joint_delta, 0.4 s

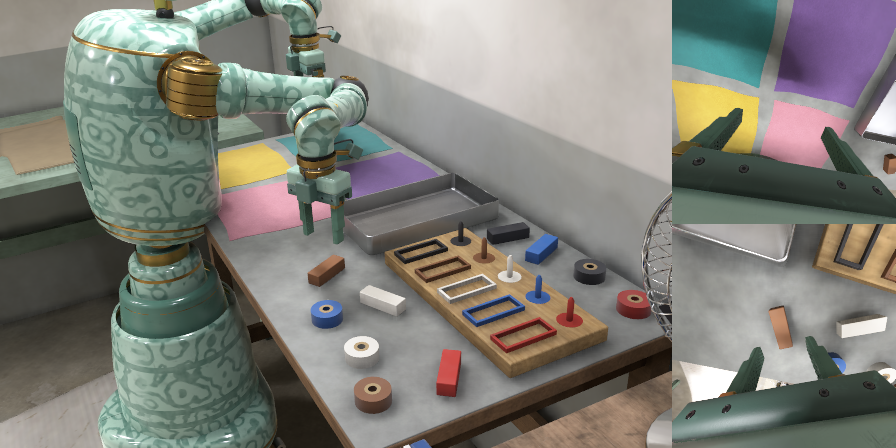R joints 88 -2 88 135 55 124 -23, 239 -491 97, -1 -1 -100, 47 -88 0, 59. L joints 115 7 -89 102 -112 110 -120, 411 -37 201, 0 0 -100, 0 -100 0, 110. Torso joints 253. Base. Camera -167 -1555 689, 34 83 -45, 91 -41 -8

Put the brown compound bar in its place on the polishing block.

R460490525496544509511498
